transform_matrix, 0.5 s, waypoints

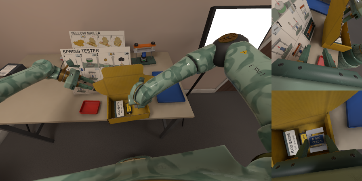R 422 -70 90, 39 -1 -92, 1 -100 1, 51. L 547 195 142, -1 -76 -65, -100 -1 3, 40. Base. Head -9 53. Camera 132 -11 586, 60 -9 -80, -15 -99 0
right matrix: 0.923 0.010 0.386 0.422 0.015 -1.000 -0.009 -0.070 0.385 0.014 -0.923 0.090; gripper: 0.051
left matrix: 0.030 -1.000 -0.008 0.547 -0.646 -0.013 -0.763 0.195 0.762 0.029 -0.646 0.142; gripper: 0.040
base: 0.000 0.000 0.000
head: -0.150 0.921

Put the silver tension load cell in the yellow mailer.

right matrix: 0.921 0.011 0.388 0.425 0.015 -1.000 -0.007 -0.070 0.388 0.013 -0.922 0.021; gripper: 0.042
left matrix: 0.031 -0.999 -0.009 0.548 -0.646 -0.013 -0.763 0.195 0.762 0.029 -0.646 0.141
